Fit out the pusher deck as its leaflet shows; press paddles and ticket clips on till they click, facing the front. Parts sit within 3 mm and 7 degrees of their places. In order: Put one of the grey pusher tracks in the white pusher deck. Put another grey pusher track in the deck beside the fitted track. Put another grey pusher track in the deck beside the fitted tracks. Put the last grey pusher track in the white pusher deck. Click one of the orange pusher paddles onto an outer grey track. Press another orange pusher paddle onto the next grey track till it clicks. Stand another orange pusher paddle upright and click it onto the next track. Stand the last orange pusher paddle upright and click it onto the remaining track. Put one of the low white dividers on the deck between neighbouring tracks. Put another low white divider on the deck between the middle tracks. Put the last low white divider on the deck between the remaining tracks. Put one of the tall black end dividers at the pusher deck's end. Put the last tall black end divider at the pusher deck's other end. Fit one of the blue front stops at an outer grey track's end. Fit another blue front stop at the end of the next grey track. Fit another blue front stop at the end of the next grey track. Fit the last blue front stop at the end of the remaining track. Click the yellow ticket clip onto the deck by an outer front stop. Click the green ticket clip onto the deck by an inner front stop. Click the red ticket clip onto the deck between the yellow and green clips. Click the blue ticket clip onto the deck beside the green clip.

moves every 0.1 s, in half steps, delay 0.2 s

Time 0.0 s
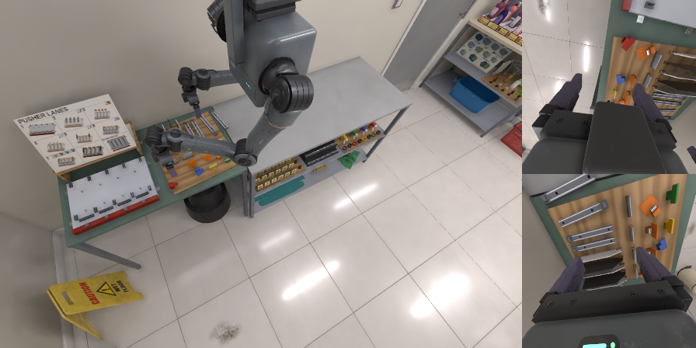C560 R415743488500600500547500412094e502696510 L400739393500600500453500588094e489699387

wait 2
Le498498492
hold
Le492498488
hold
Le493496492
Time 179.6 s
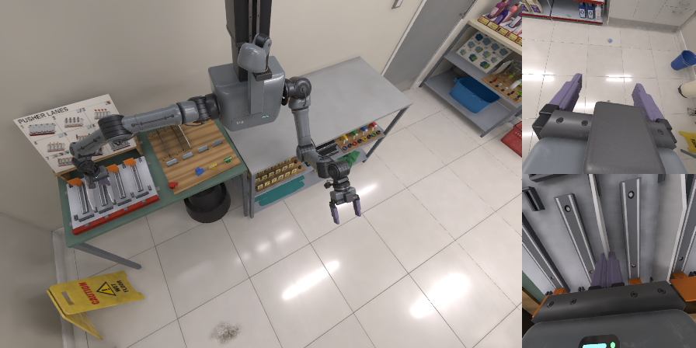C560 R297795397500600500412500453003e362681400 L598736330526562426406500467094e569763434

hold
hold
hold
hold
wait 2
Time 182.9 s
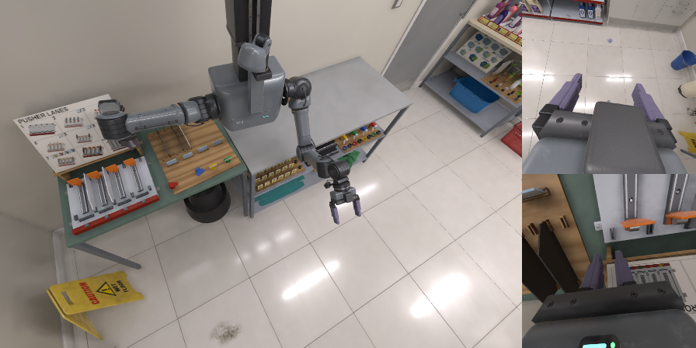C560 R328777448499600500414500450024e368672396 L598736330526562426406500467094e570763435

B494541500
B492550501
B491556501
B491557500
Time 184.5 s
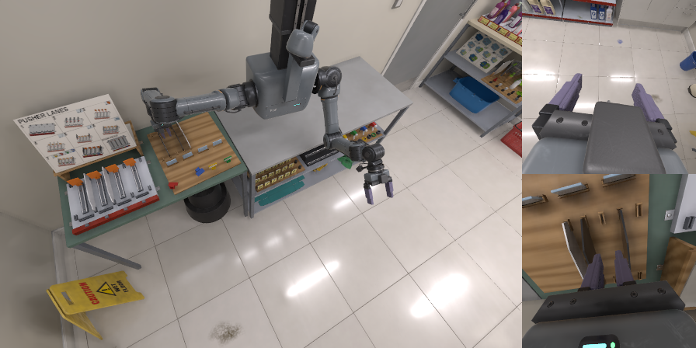C560 R369777469500600500414500450024e409672418 L639736352526562426406500467094e611763457

R528500544
R539502563500498500500
R546506574
R546516574
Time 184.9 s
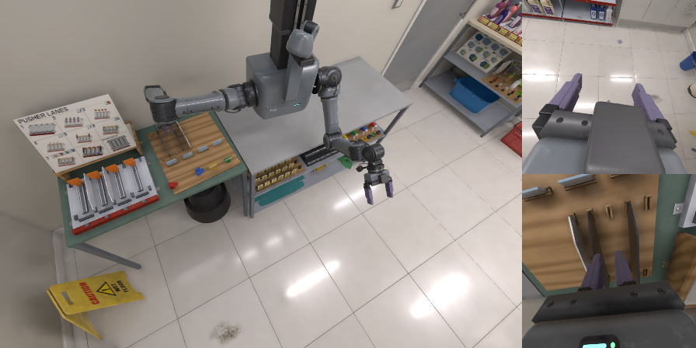C560 R374777478500600500414500449024e406674420 L639736352526562426406500467094e611763457

R542526567
R526536542
R512542517
R503528501
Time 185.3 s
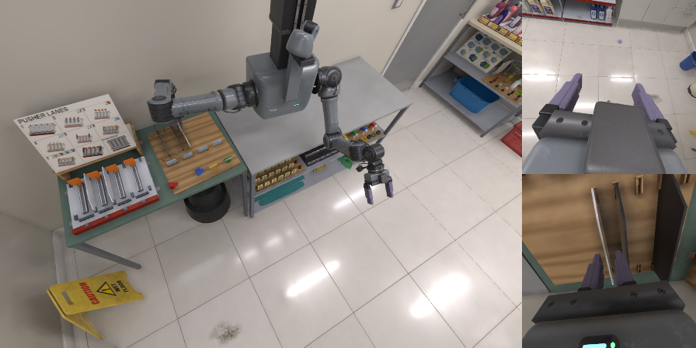C560 R383783492499600500414500449024e400682428 L639736352526562426406500467094e611763457

hold
hold
hold
hold
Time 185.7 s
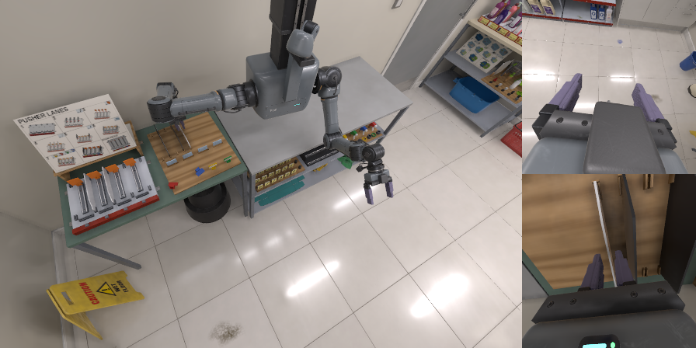C560 R383786492500600500414500449024e400683429 L639736352526562426406500467094e611763457

hold
R498500501
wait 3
R500516500
R503534501
R503542501
R502540499
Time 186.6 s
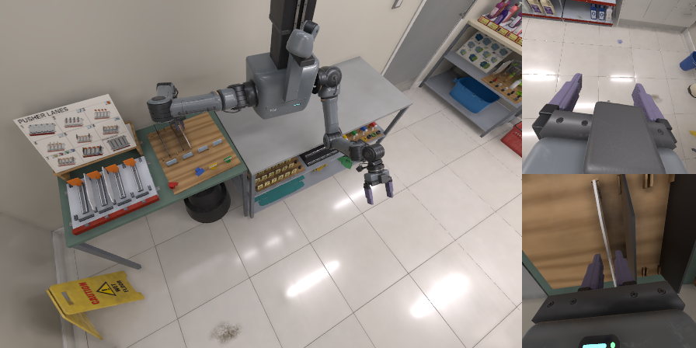C560 R383789492500600500414500449024e399685430 L639736352526562426406500467094e611763457

R499530498
R500520500500498500500
R500510500
R500504500500500500500
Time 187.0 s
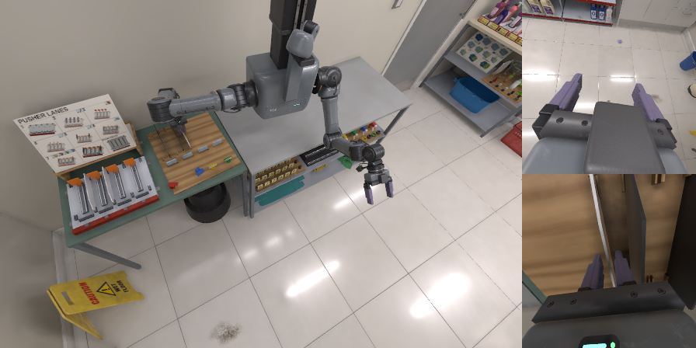C560 R383797492500600500414500449024e398687432 L639736352526562426406500467094e611763457

hold
R500500500500500500476
hold
hold
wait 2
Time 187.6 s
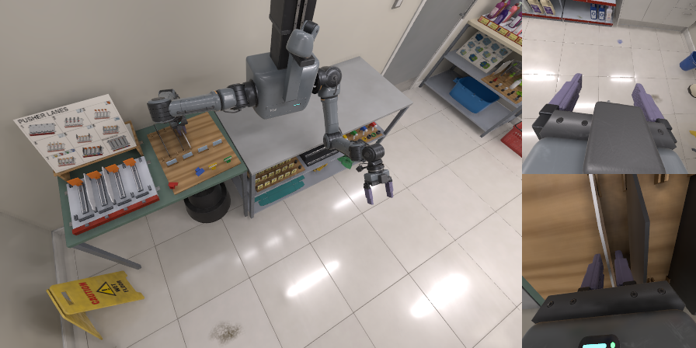C560 R383798492500600500414500448024e398687432 L639736352526562426406500467094e611763457

hold
hold
hold
hold
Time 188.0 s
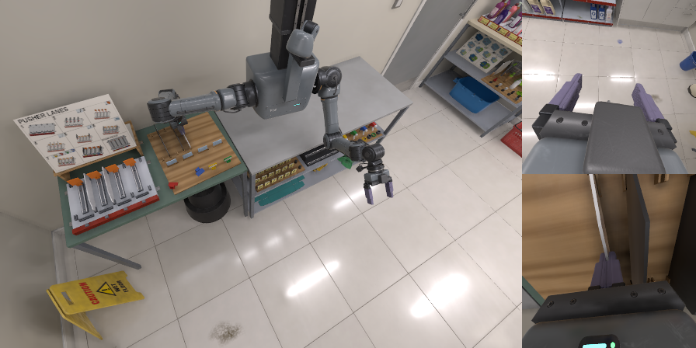C560 R383798492500600500414500448003e398687432 L639736352526562426406500467094e611763457

hold
R500476500
R500450500
R497430497
R495418491
R486414475e525452471
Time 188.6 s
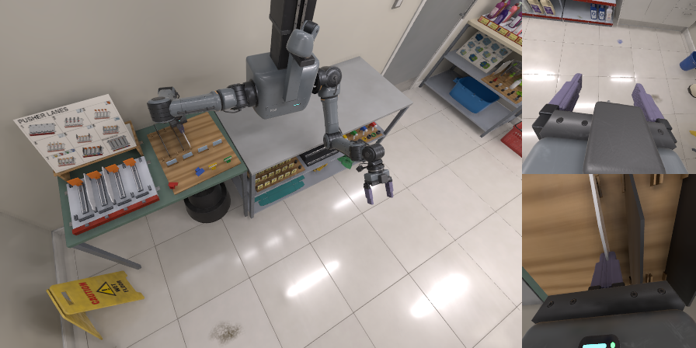C560 R383790492500600500414500448003e400684429 L639736352526562426406500467094e611763457

R472418458e530444470
R461432441499502498500
R452450427
R446468420500502500500
